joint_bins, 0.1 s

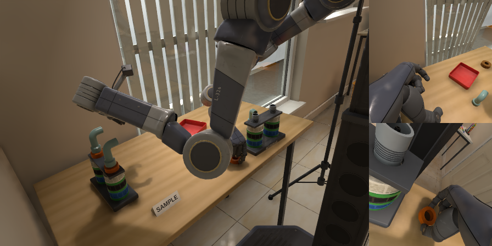R joints -7 54 -104 64 100 -68 -104, 230 81 17, 0 0 -100, -98 18 0, 22, tips 15 21 124, 15 72 125, 7 44 63, -10 41 57, -22 41 52. L joints 85 31 -55 89 74 -90 -16, 423 321 202, -10 -60 -80, -99 17 0, 43, tips 15 -7 120, 15 -86 120, 6 -43 74, -10 -40 66, -21 -39 60. Torso joints 657. Base. Camera -208 634 534, 70 -54 -46, -65 -76 -9

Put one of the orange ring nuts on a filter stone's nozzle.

130 130 128 133 127 127 131 19 128 128 128 128 128 128 128 128 128 128 128 128 128 128 128 128 128 128 128 128 128 128 114 128 128 128 128 128 128 128 128 128 128 128 128 128 128 128 128 128 128 128
